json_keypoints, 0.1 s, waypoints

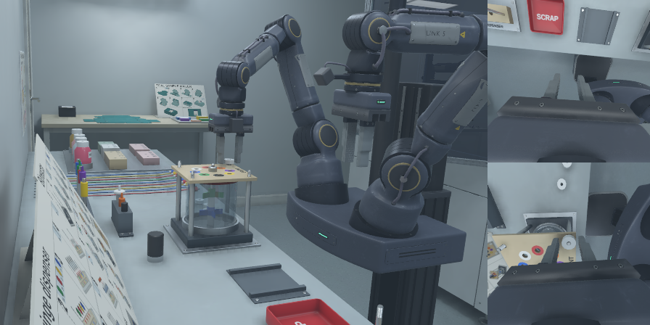R 371 -128 189, 0 0 -100, -100 -5 0, 38. L 309 341 280, 0 0 -100, 0 -100 0, 34. Base. Camera 838 1057 432, -39 -90 -19, -92 39 5
{"right": {"points": [371.3, -127.1, 308.8, 400.3, -126.1, 188.8, 342.3, -129.0, 188.8]}, "left": {"points": [308.9, 340.6, 400.0, 308.8, 313.7, 280.0, 308.8, 367.3, 280.0]}, "base": [0.0, 0.0, 0.000]}

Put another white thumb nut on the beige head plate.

{"right": {"points": [370.9, -127.5, 313.0, 400.0, -126.3, 193.0, 341.9, -129.4, 193.0]}, "left": {"points": [308.2, 340.0, 400.8, 308.6, 313.3, 280.8, 308.9, 366.8, 280.8]}, "base": [-0.5, 0.1, 0.000]}
